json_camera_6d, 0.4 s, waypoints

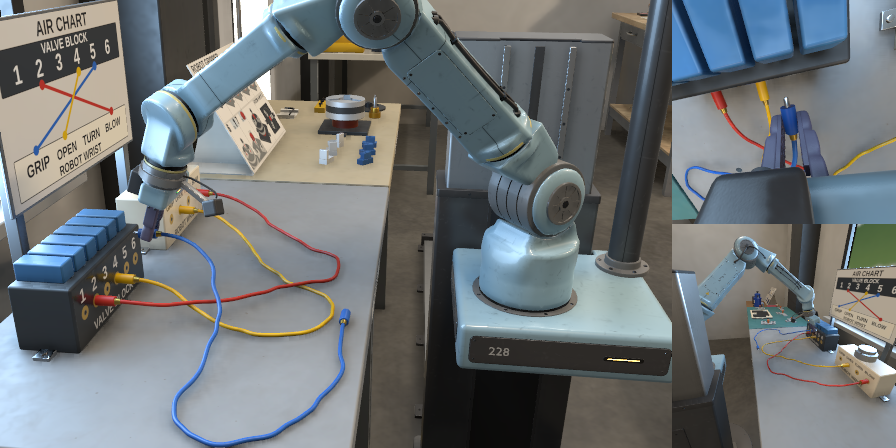R -287 11 1050, -32 86 40, 12 -38 92, 13. Camera 524, 0 -93 -38
{"arm": {"position": [-0.287, 0.011, 1.050], "rotation": [-0.940, -0.341, -0.021, 0.117, -0.380, 0.918], "gripper": 0.013}}

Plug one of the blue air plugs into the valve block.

{"arm": {"position": [-0.291, 0.058, 1.070], "rotation": [-0.935, -0.353, -0.030, 0.112, -0.377, 0.920], "gripper": 0.000}}
